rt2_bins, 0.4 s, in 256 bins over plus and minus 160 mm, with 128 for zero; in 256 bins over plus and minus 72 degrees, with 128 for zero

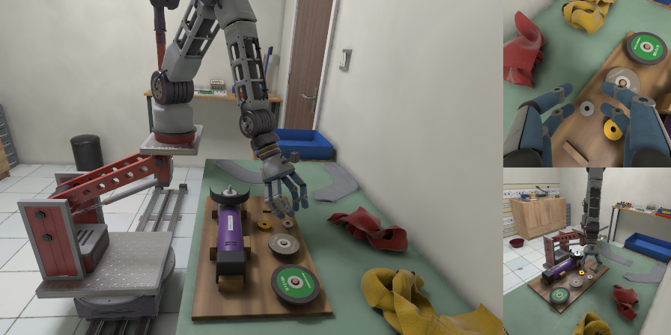R 656 -490 81, 38 -49 -79, -79 -62 0, 41, tips 19 -28 147, 18 28 147, -18 29 147, -18 -28 147. Camera 464 -1089 469, 11 91 -41, 99 -9 6

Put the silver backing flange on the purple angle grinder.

0 129 128 112 128 128 128 172 128 128 128 128 128 128 128 128 128 128 128 128
